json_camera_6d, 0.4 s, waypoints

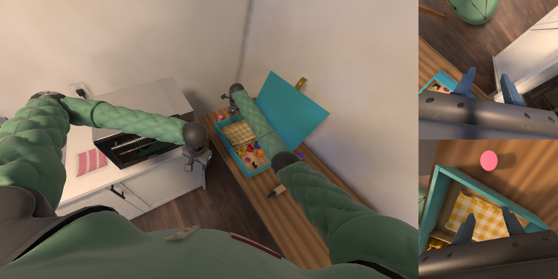R 160 -158 1065, 0 60 80, 35 -75 56, 54. L -48 110 678, 0 60 80, -89 -37 28, 50. Base. Camera 872, 0 -60 -80
{"right": {"position": [0.160, -0.158, 1.065], "rotation": [-0.935, -0.281, 0.216, 0.354, -0.747, 0.563], "gripper": 0.054}, "left": {"position": [-0.048, 0.110, 0.678], "rotation": [-0.465, 0.710, -0.528, -0.885, -0.371, 0.281], "gripper": 0.050}, "base": [0.000, 0.000, 0.000]}

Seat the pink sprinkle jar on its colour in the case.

{"right": {"position": [0.084, -0.198, 1.098], "rotation": [-0.949, -0.252, 0.187, 0.314, -0.759, 0.570], "gripper": 0.057}, "left": {"position": [-0.048, 0.111, 0.677], "rotation": [-0.465, 0.710, -0.529, -0.885, -0.371, 0.282], "gripper": 0.050}, "base": [0.000, 0.000, 0.000]}
